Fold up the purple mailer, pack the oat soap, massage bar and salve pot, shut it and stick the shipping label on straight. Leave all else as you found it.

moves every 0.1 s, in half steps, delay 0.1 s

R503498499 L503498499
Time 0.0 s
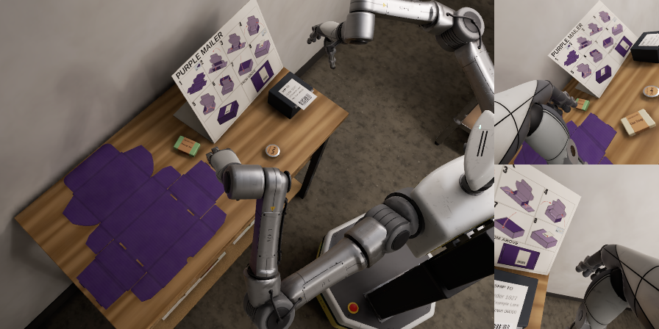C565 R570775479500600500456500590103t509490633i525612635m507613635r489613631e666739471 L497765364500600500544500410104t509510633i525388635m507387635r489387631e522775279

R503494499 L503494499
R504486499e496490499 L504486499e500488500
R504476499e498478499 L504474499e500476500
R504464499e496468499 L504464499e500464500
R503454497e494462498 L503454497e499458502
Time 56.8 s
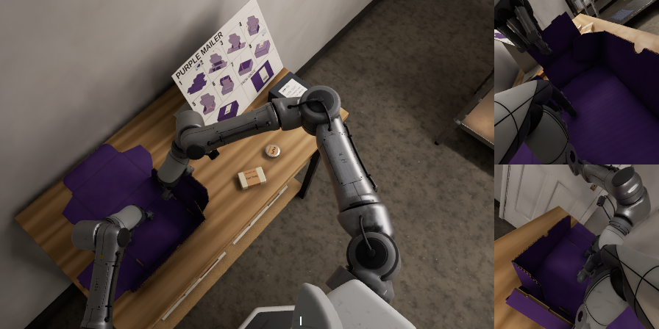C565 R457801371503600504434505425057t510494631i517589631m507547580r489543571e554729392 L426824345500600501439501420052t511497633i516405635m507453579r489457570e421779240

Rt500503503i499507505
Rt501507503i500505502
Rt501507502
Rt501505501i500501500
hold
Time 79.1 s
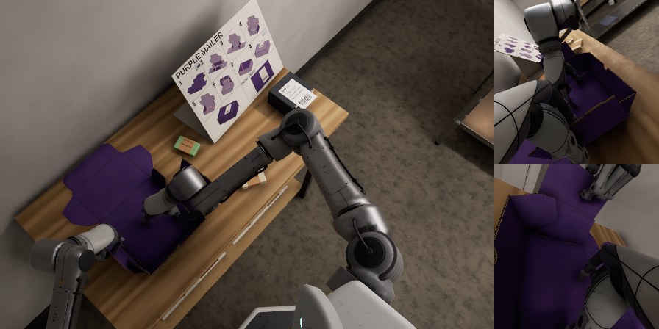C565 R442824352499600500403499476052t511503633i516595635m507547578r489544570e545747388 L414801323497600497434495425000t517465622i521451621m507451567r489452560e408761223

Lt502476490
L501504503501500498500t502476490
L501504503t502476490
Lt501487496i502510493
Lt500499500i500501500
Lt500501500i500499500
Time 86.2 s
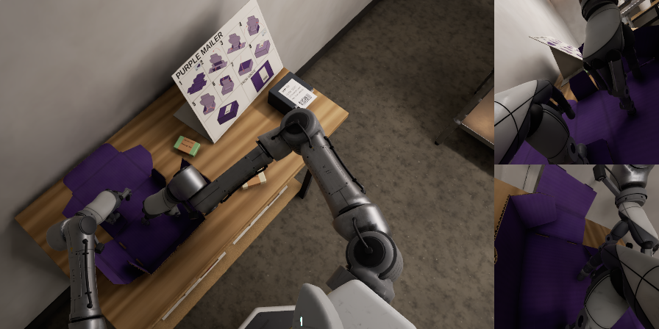C565 R442824352499600500403499476051t511504633i516595635m507547578r489544570e545747388 L412820361515595526452530418027t515479622i516417624m506453580r489457571e422775248

L477474475
L468472464
L463482458498502499500e479482474
L468496464490508505500
L475506475481514513500t500499499
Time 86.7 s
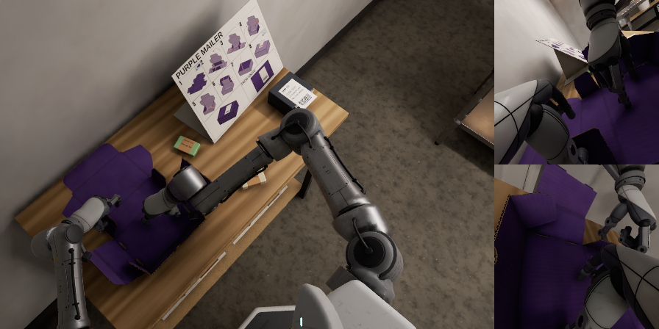C565 R442824352499600500403499476051t511503633i516595635m507547578r489544570e546747388 L404815351514596523450527418031t514483623i516417624m506453580r489457571e417771241

L480510478478518516500
L480512478477520518500
L480514477475518517500
L482510479478516516500
L487506487486510510500
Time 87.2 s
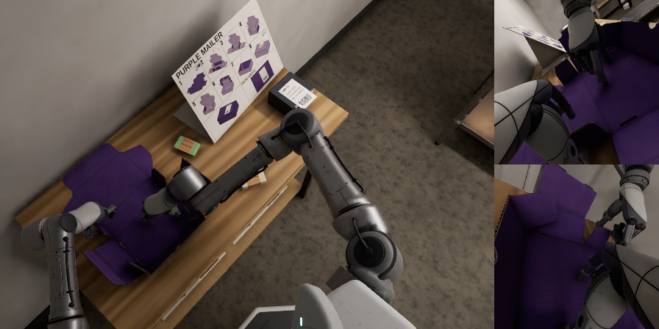C565 R442824352499600500403499476051t511503633i516595635m507547578r489544570e545747388 L399818345503600504436505423030t514482622i516417624m506453580r489457571e416764247

hold
L500500500497502501500
hold
hold
L500502500
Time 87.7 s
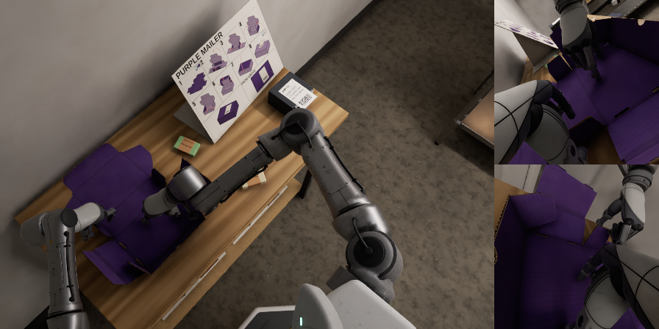C565 R442824352499600500403499476051t511503633i516595635m507547578r489544570e545747388 L397818344499600500433499426030t514482622i516417624m506453580r489457571e416762250

hold
L501502498
L501502498
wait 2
Lt500497500i500504500
Lt501495500i501505500
hold
Li501505500
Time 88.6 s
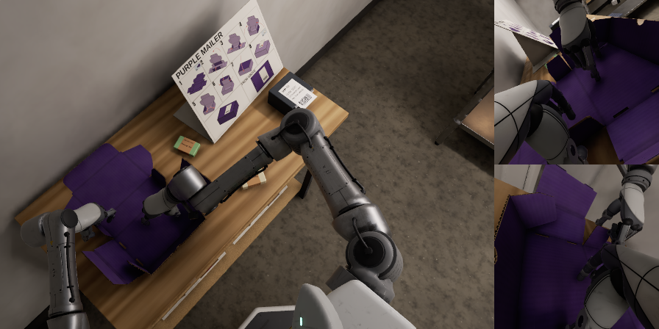C565 R442824352499600500403499476051t511503633i516595635m507547578r489544570e545747388 L398818344499600500433499426027t515479622i517420624m506453580r489457571e416762249

Li500505500
Lt500498500i500505500
Lt500496500i500505500
Lt501495500i501505500
Lt501495500i501505500
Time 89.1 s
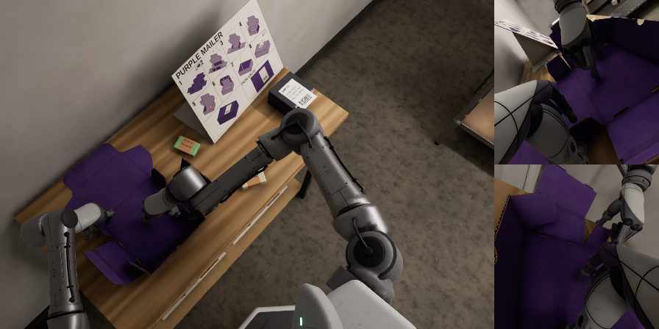C565 R442824352499600500403499476051t511503633i516595635m507547578r489544570e545747388 L398818344499600500433499426019t515475622i517427624m507453580r489457571e416762249

Lt501495500i501505500
Lt501495500i500505500
Lt501495500i500505500
Lt501495500i500505500
Lt501495500i501505500
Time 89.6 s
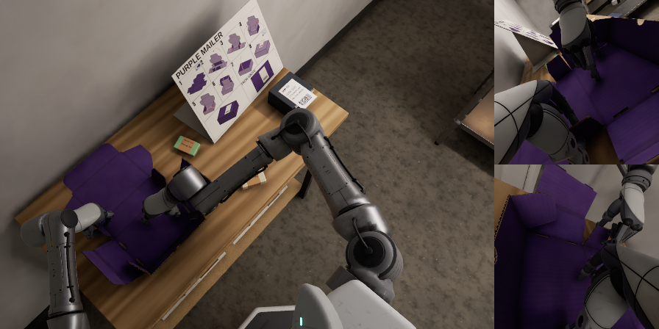C565 R442824352499600500403499476051t511503633i516595635m507547578r489544570e545747388 L398818344499600500433499426007t517467622i518434624m507453580r489457571e416762249

Lt501495500i501506500
Lt501495500i501506500
Lt501495500i501506499
Lt501495500i500505499
Lt500496499i500504498
